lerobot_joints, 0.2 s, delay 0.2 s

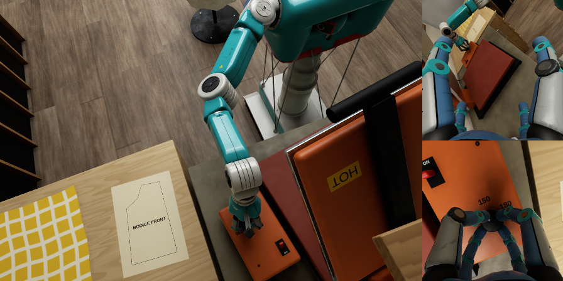R joints 74 63 -37 51 -114 90 -32, 628 -548 987, 34 -11 -93, -82 -52 -24, 22, tips 0 -15 120, 16 0 121, 0 20 122, -22 0 123. L joints 88 46 -22 90 -61 86 -115, 425 73 1247, -6 -85 -52, -98 14 -12, 126, tips 0 73 123, 73 0 123, 0 -73 123, -73 0 123. Torso joints 357. Camera 731 -589 1838, -40 4 -92, 33 94 -11
{"right_j1.pos": 73.9, "right_j2.pos": 63.3, "right_j3.pos": -37.1, "right_j4.pos": 50.9, "right_j5.pos": -114.4, "right_j6.pos": 89.8, "right_j7.pos": -32.0, "right_grip.pos": 17, "right_thumb_x.pos": 0.0, "right_thumb_y.pos": -14.8, "right_thumb_z.pos": 119.8, "right_index_x.pos": 15.9, "right_index_y.pos": 0.0, "right_index_z.pos": 120.5, "right_middle_x.pos": 0.0, "right_middle_y.pos": 20.2, "right_middle_z.pos": 122.1, "right_ring_x.pos": -22.0, "right_ring_y.pos": 0.0, "right_ring_z.pos": 122.9, "left_j1.pos": 88.4, "left_j2.pos": 46.3, "left_j3.pos": -21.7, "left_j4.pos": 89.5, "left_j5.pos": -60.8, "left_j6.pos": 85.8, "left_j7.pos": -115.3, "left_grip.pos": 100, "left_thumb_x.pos": 0.0, "left_thumb_y.pos": 72.7, "left_thumb_z.pos": 123.1, "left_index_x.pos": 72.8, "left_index_y.pos": 0.0, "left_index_z.pos": 123.1, "left_middle_x.pos": 0.0, "left_middle_y.pos": -72.8, "left_middle_z.pos": 123.1, "left_ring_x.pos": -72.8, "left_ring_y.pos": 0.0, "left_ring_z.pos": 123.1, "t1.pos": 356.7}

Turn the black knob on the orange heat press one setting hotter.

{"right_j1.pos": 76.0, "right_j2.pos": 58.1, "right_j3.pos": -36.7, "right_j4.pos": 48.6, "right_j5.pos": -126.9, "right_j6.pos": 95.0, "right_j7.pos": -3.3, "right_grip.pos": 5, "right_thumb_x.pos": 0.0, "right_thumb_y.pos": -11.8, "right_thumb_z.pos": 118.5, "right_index_x.pos": 6.1, "right_index_y.pos": 0.0, "right_index_z.pos": 115.5, "right_middle_x.pos": 0.0, "right_middle_y.pos": 6.3, "right_middle_z.pos": 115.7, "right_ring_x.pos": -6.1, "right_ring_y.pos": 0.0, "right_ring_z.pos": 116.0, "left_j1.pos": 87.9, "left_j2.pos": 46.3, "left_j3.pos": -21.8, "left_j4.pos": 89.8, "left_j5.pos": -60.9, "left_j6.pos": 85.5, "left_j7.pos": -115.4, "left_grip.pos": 100, "left_thumb_x.pos": 0.0, "left_thumb_y.pos": 72.7, "left_thumb_z.pos": 123.1, "left_index_x.pos": 72.8, "left_index_y.pos": 0.0, "left_index_z.pos": 123.1, "left_middle_x.pos": 0.0, "left_middle_y.pos": -72.8, "left_middle_z.pos": 123.1, "left_ring_x.pos": -72.8, "left_ring_y.pos": 0.0, "left_ring_z.pos": 123.1, "t1.pos": 359.7}
